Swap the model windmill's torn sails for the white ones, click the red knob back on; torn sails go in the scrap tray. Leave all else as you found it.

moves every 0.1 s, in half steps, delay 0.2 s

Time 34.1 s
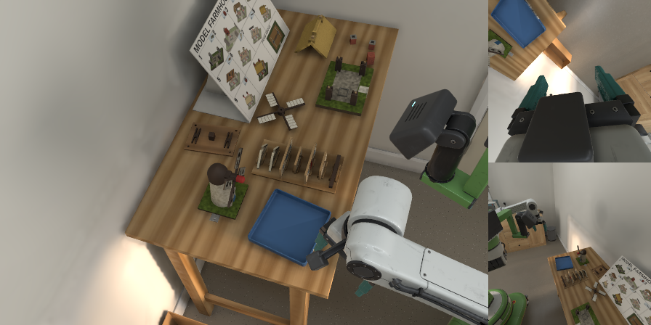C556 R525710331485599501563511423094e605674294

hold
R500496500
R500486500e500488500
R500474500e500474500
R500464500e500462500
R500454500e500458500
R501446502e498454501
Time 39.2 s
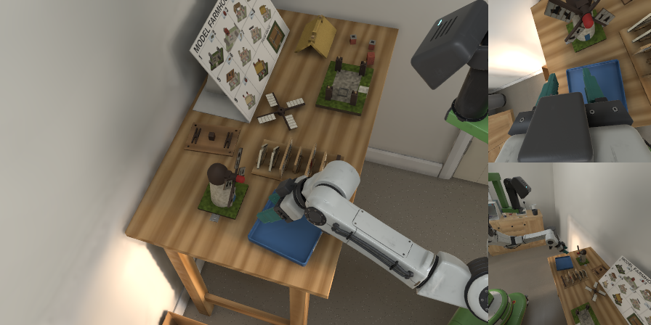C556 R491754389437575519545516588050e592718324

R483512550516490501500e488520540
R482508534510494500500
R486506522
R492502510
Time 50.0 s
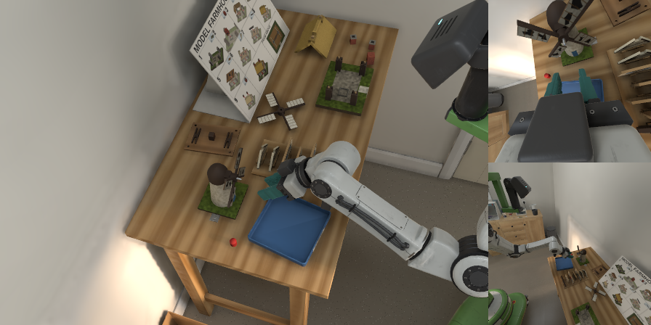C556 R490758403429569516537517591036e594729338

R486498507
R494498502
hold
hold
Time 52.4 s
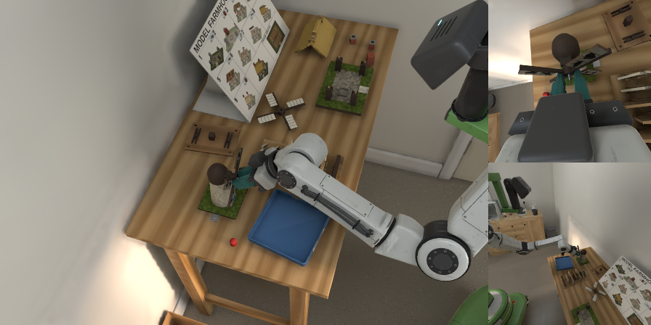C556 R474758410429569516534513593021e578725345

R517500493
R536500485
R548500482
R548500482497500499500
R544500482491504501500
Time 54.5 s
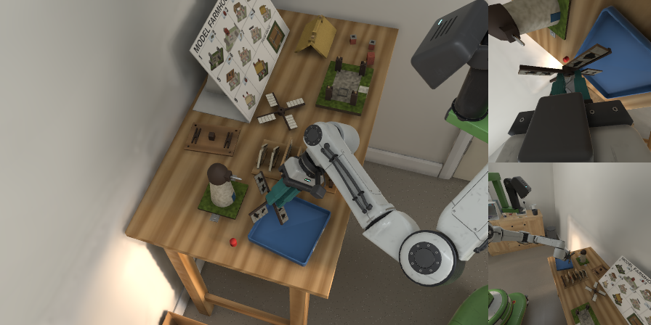C556 R496763395436571471574567499021e564706335

R516506484458522473500
R517506486458522471500
R517506486460524469500
R515504487461524468500
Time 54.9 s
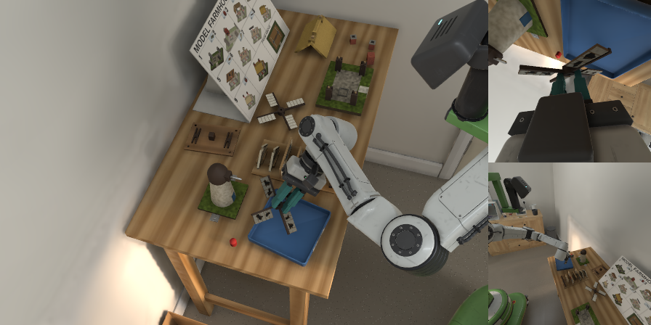C556 R499764392442571460582550471021e558701337

R515504487466522468500
R515504490471520469500
R513506491476516473500
R509512492481512479500
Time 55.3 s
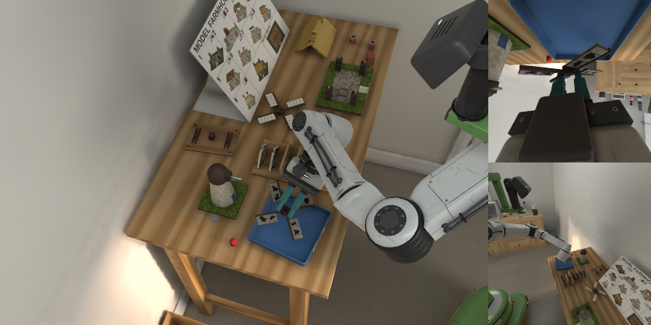C556 R503765389452572449582516446021e550693343

R507520495487510485500
R503524498494506492500
R504524499498502497500
R502514499
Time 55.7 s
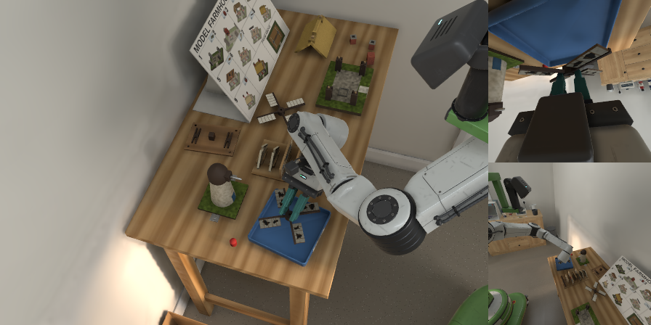C556 R504769388457572445579500439021e548693346

R500504500
hold
hold
R501518502
R501536502
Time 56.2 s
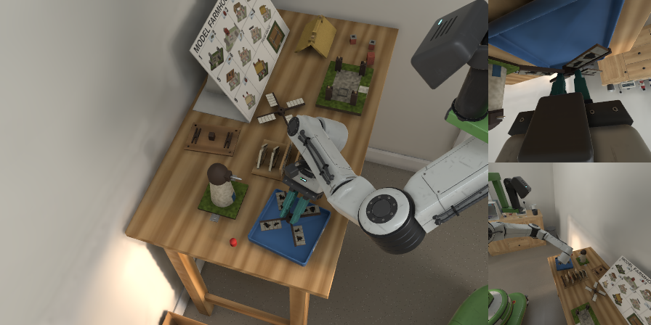C556 R504771388457572445579500439021e548694347

R501544502
R501540502502500499500
R501534502
R501524502
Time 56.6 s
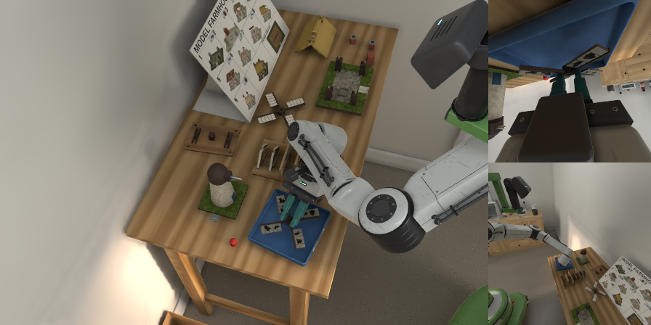C556 R504777388457572445579500439021e549697348

R501512502
hold
hold
R500500500499500498515
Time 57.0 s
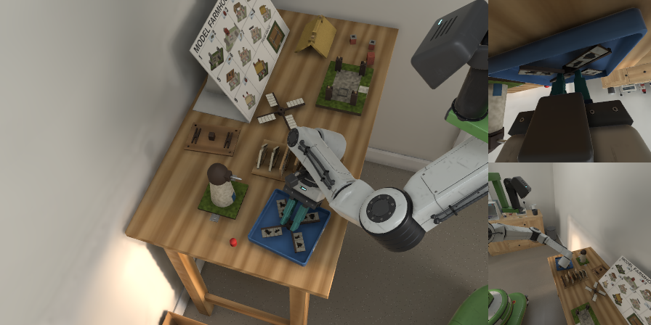C556 R504782388458572445579500439021e550700350

hold
hold
hold
hold
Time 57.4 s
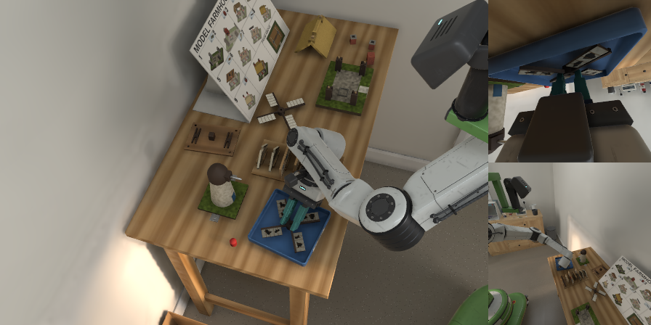C556 R504782388458572445579499439023e550700350

hold
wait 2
R500472500
R500446500
R500430510501504502500
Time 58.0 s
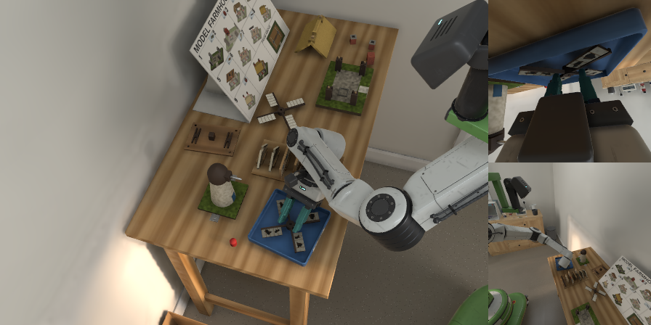C556 R504782388458572445579499439036e550700350

R500430524500510500500
R498448543500518500500
R496472558500524500500e478476525
R496490573500530500500
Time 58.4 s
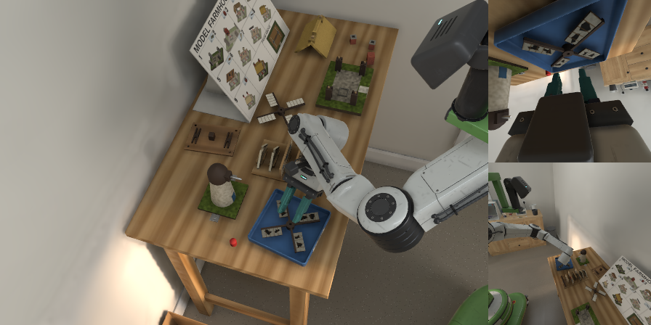C556 R504769391456572447577500436036e548693348

R495496581500532500500
R497500584500534500500
R497498587500534500500
R495498585500534500500
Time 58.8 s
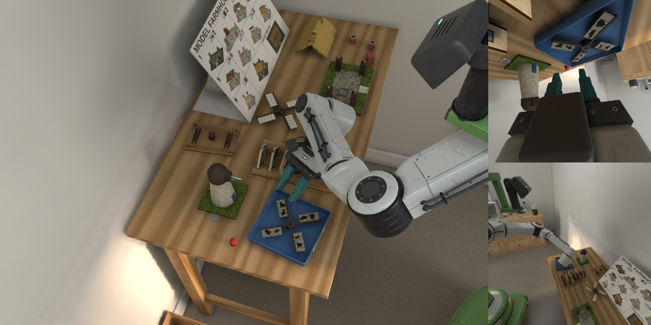C556 R503766405446572457563500422036e543690354

R495496585502534499500
R498498586502536499500
R498498586500536500500
R498498586500534500500
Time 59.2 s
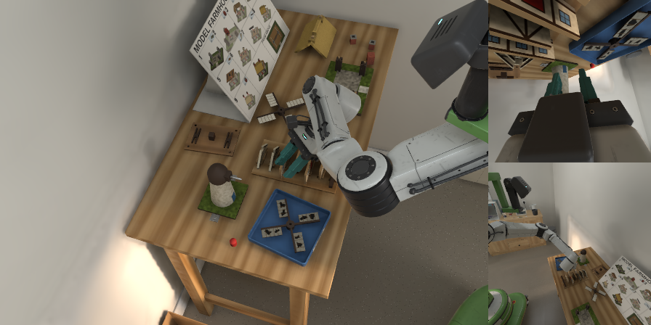C556 R502766423438573471541499409036e540689364

R499496588502534499500
R499498588502536499500
R499498588500536500500
R498498586501534502500
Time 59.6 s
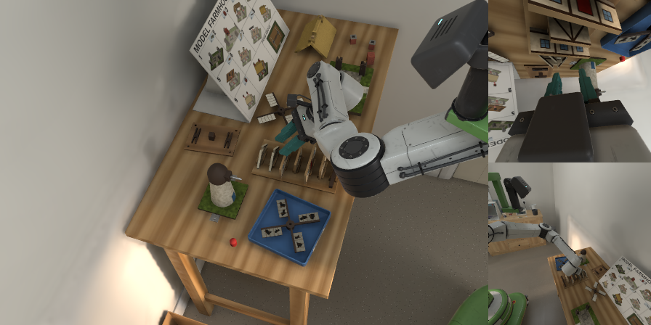C556 R502765442433573488517499401036e538687373

R500496585503534501500
R501496587502536499500
R501496587500536500500
R503498585500534500500
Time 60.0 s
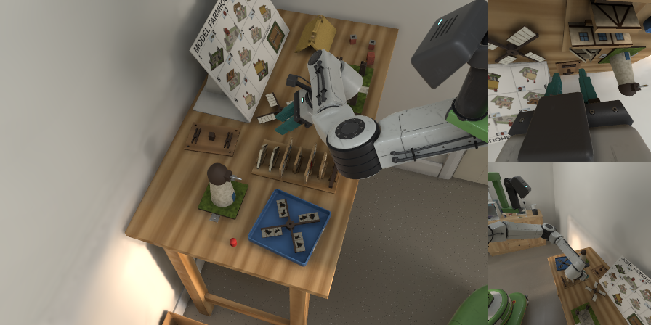C556 R502765460432573505492500400036e537685382

R502498581502532499500
R502498571502528499500
R502500559500524500500
R502512545500518500500
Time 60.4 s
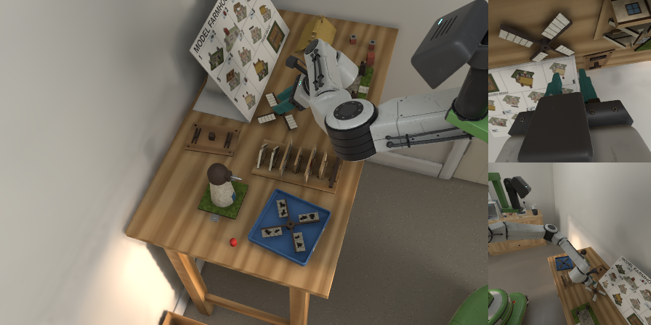C556 R502765478435573522467500405036e536683391

R500524532500514500500
R501530516
R501524504
R502514499
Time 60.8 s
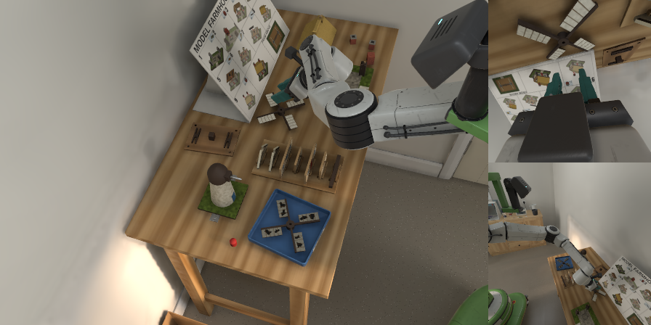C556 R502767488439573531455500411036e537684397

hold
hold
hold
hold
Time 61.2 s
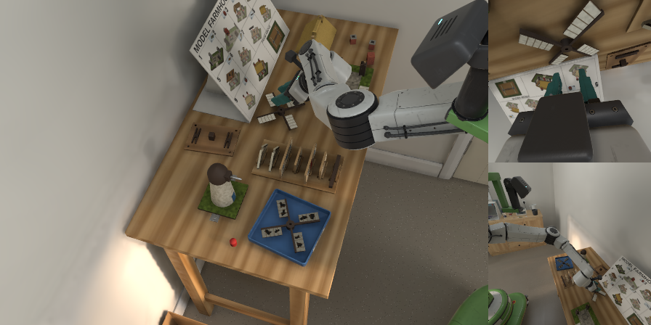C556 R502771489440573531454500411036e538686398

R501520497
R499542496
R501552497
R501544497
R502534499
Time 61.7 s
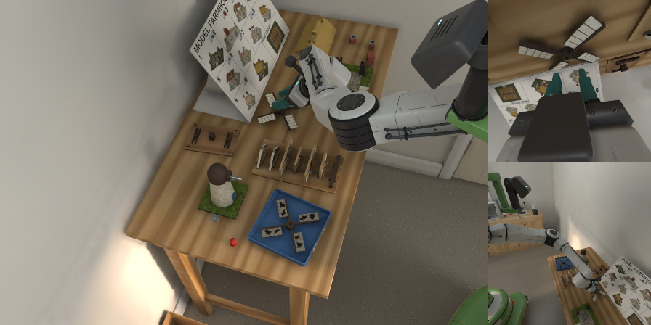C556 R502778488440573531454500411036e540690399

R500524500
R500512500
hold
hold
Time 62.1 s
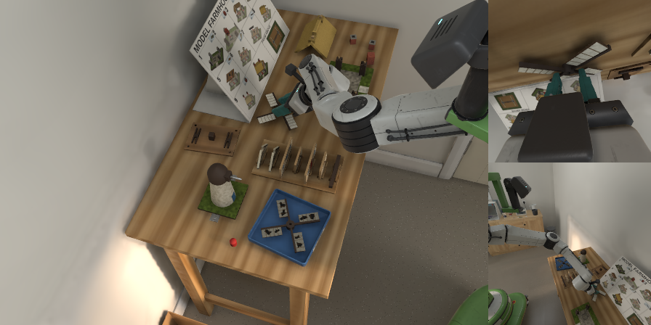C556 R502783488440573531454500411036e542693400

R502498499500500500464
hold
hold
hold
hold
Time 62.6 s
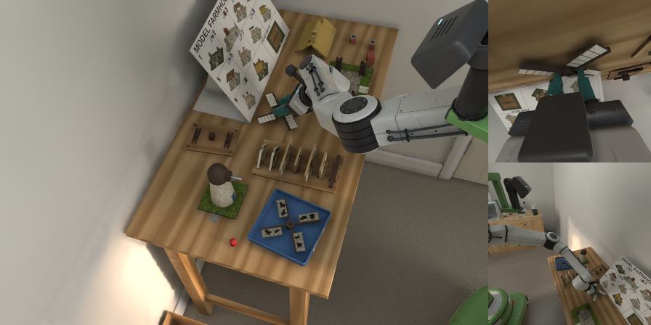C556 R502783488440573531454500411027e542693400

hold
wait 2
R500474500
R500446500502498499500
R499422491508492497500
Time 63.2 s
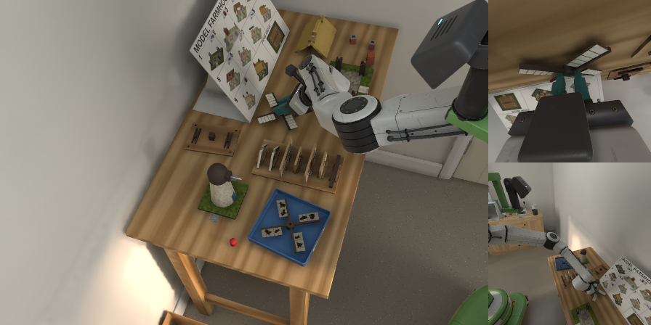C556 R502783488440573531454500411021e541692400

R501416480513484494500e477460455
R504420466522472490500
R504430456531462486500
R503438447539454483500
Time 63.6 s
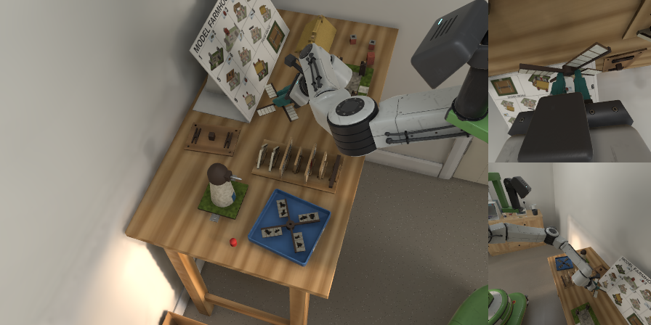C556 R502769486439573531459505409021e538686394

R501444441541452482500
R502454438542448481500
R499466435544446480500
R498478433546446478500
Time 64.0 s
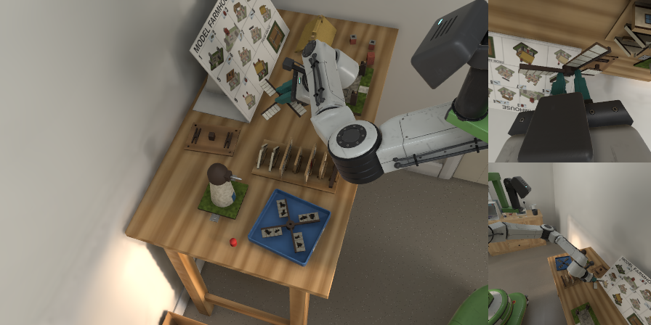C556 R503755475438572531490533406021e538688377

R496488430546446478500
R496494430547444480500
R496496430547444480500
R496496430547446480500
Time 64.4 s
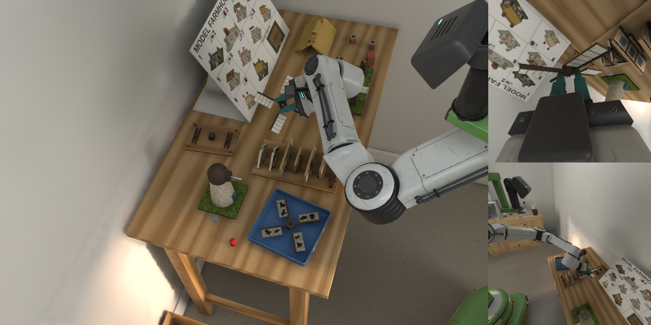C556 R503750461437572531532560426021e546698360

R496496427547446480500
R498496429547446480500
R496496430547446480500
R496496430547446480500
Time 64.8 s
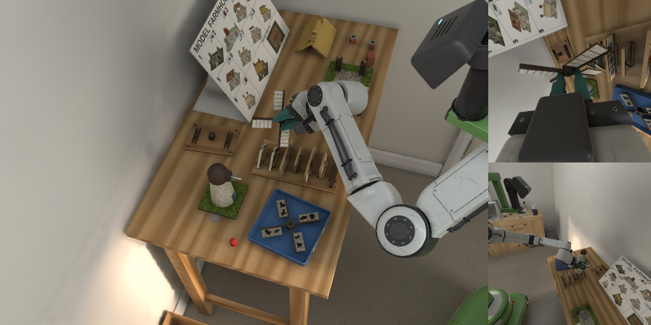C556 R502749446436570530564571470021e561712348

R496496430547446480500
R496498430547446480500
R495500428548446482500
R490508429548446482500
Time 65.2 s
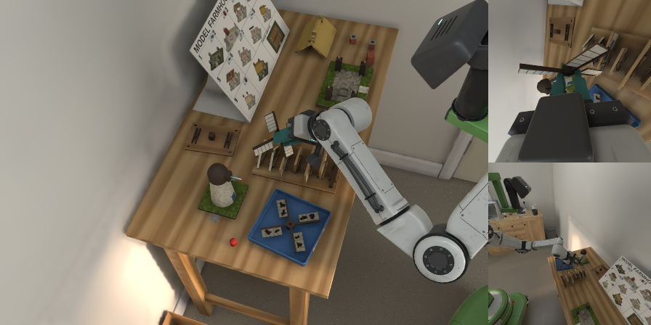C556 R501748431434570529575562522021e579724342

R485516432548448482500
R480530436546450483500
R475540439542454483500
R475542449537460487500
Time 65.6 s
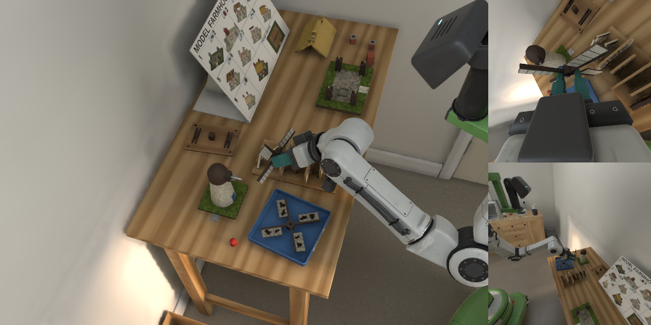C556 R499750416433569527564536568021e596734345

R473538458529466490500
R471530471522474493500
R467520487515482494500
R467510498
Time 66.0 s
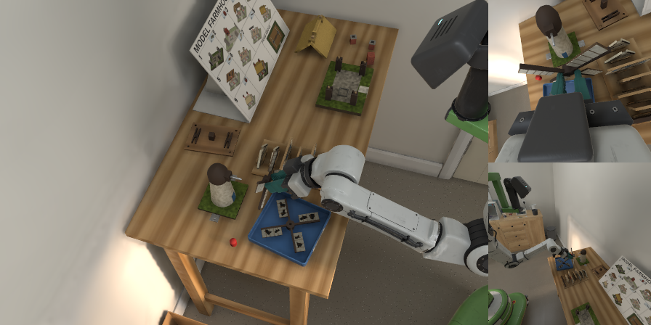C556 R494758405432568526542508590021e605739352

R475502505503498501500
R485498506
R494498502500500500500
R500500500
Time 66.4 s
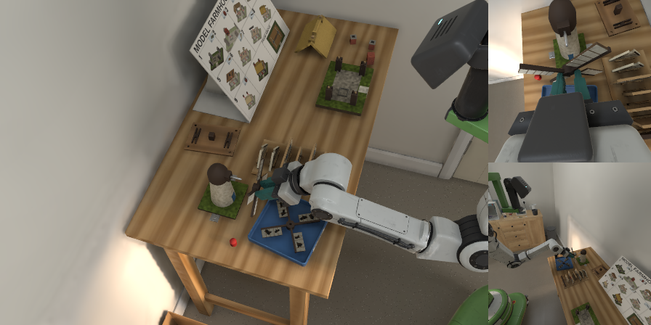C556 R487761404431568525535500594021e601739354

hold
hold
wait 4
R490490507
R479482515
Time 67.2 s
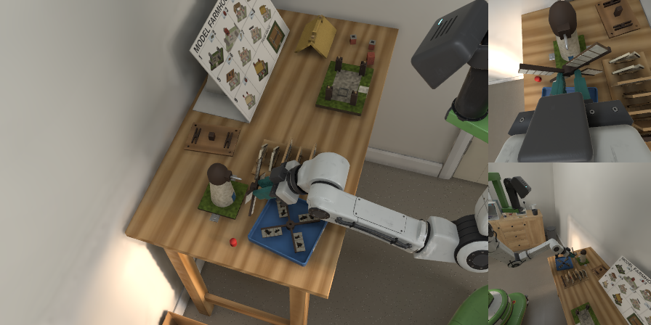C556 R487761404431568525535500594021e600739354

R475482517
R476486514501498502500
R478492510
R478498510
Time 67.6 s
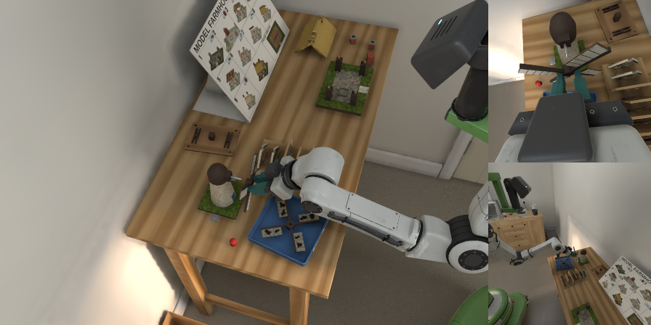C556 R483759407432568525535500594021e595737353

R475498510
R472498512
R473498511
R477498509
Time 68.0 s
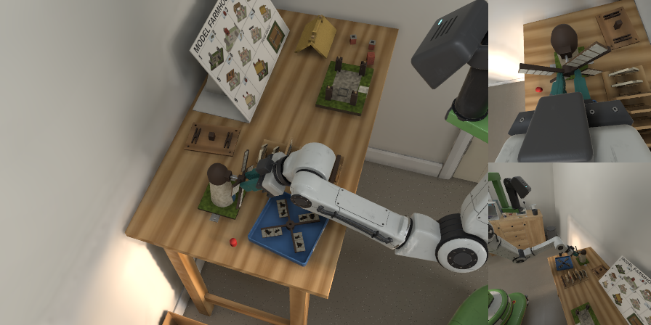C556 R478758409431568525534500594021e589734352

R487498506
hold
hold
R497498502501500502516
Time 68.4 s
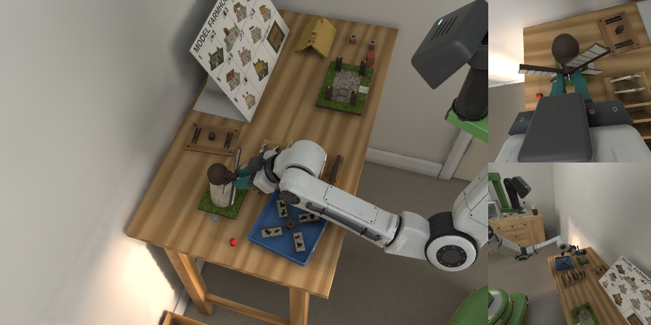C556 R474758410431568525534500594021e584732352

hold
hold
hold
hold
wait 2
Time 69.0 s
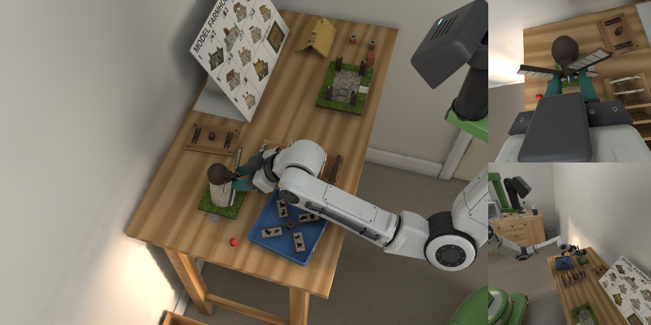C556 R473758411431568525534500594037e584732352

hold
R525500490e522510493
R545500481496504501500e546520493
R549496476488510503500e549518491
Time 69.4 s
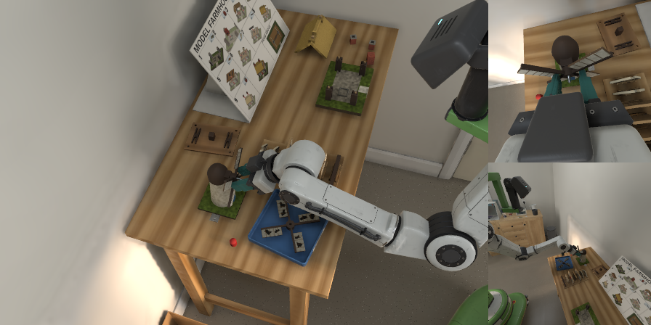C556 R473758411431568525534500594037e584732352

R540496477477520506500
R527494476464530510500
R517492476454540514500
R512492475447546514500
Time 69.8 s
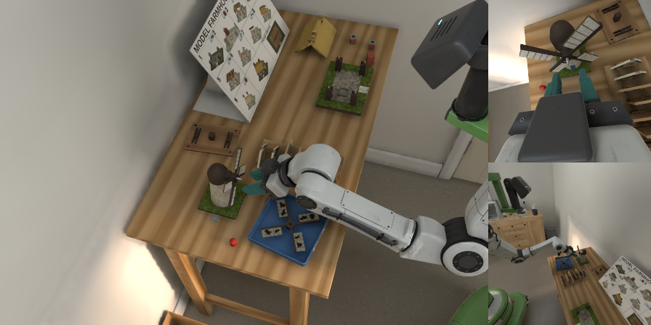C556 R482757406431568524541509591037e593735350

R511490473442548515500
R511490473441550516500
R509492474440552515500e465432427
R504496473440552512500
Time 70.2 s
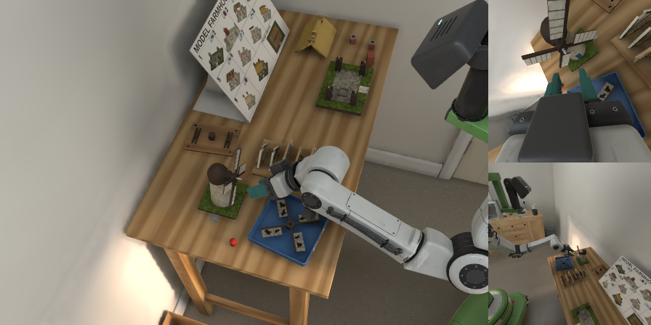C556 R485756401431569520563544564037e591728338

R498498472440552512500
R495504475442552511500
R489506476442552511500
R481510476441552509500
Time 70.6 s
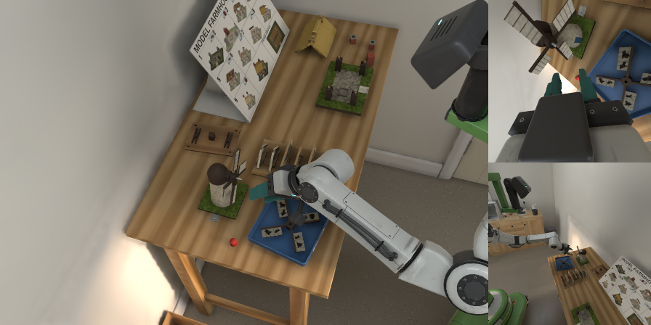C556 R486755395431570516572568512037e583713324

R477512477442552508500
R471516476444550507500
R467520477444550507500
R464522479446550506500
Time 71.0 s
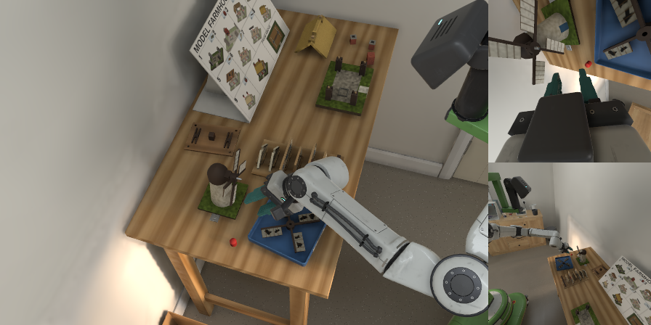C556 R483757390431571512561566456037e572696318

R461524478446550506500
R461524478447548504500
R462524480449546503500
R466520482455542502500
